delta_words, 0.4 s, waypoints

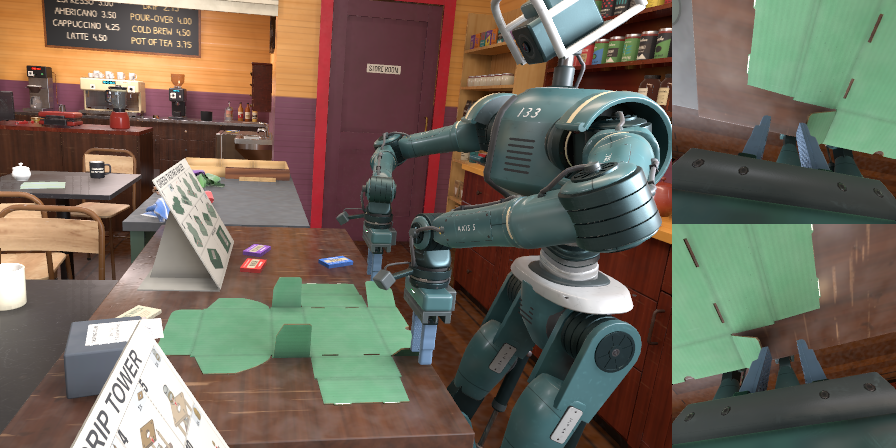R 115 405 1181, -1 100 4, -13 -4 99, 37. L 169 406 793, -1 100 -2, -14 2 99, 37. Base. Camera 462, 1 24 97, 100 -6 0

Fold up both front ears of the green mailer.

R left 1 up 8 away 6 tipnear 6 tipright 1 open 3 L right 2 up 8 near 6 tipaway 6 tipleft 1 open 3 B500500500
